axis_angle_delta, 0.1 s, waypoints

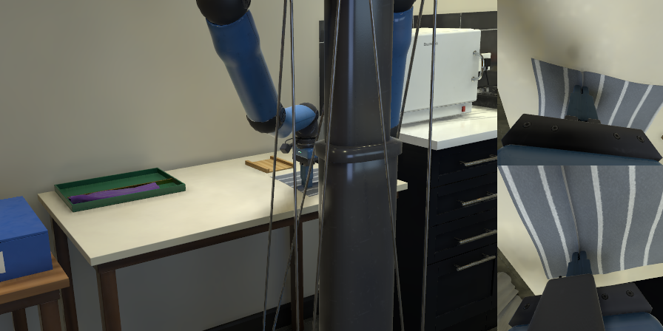R 462 -362 13, 0 0 -100, 100 9 0, 3. L 447 -168 13, 0 -1 -100, 100 9 0, 2. Base. Camera -1174 661 568, 90 -35 -26, -37 -93 -4

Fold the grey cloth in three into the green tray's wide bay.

right position: 0.1 0.0 -0.4; rotation: -0.03 -0.08 1.00 0.3; gripper: 0.6
left position: 0.2 0.0 -0.2; rotation: 0.56 -0.03 0.83 0.8; gripper: 0.5
base: 0.0 0.0 0.0
